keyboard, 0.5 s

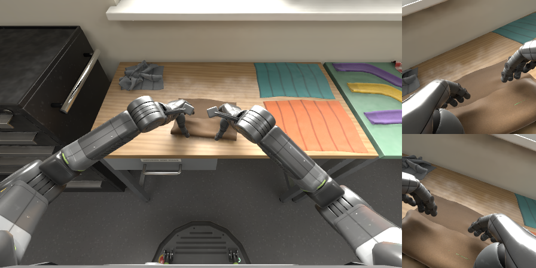R 62 510 383, -33 94 10, 11 -7 99, 86, tips 15 -2 124, 21 98 125, 4 99 125, -13 97 121, -28 96 106. L -44 509 395, 34 94 3, -11 7 -99, 85, tips 15 2 124, 21 -96 126, 4 -99 125, -12 -97 121, -28 -97 106. Base. Head 0 52. Camera 1339, 0 83 56, 100 0 0

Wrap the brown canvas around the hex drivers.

R> f10 e1 x4 thumb 0 -5 0 middle 0 -2 0 little 0 0 1 L> a2 f12 e1 x3 thumb 0 5 0 middle 0 2 0
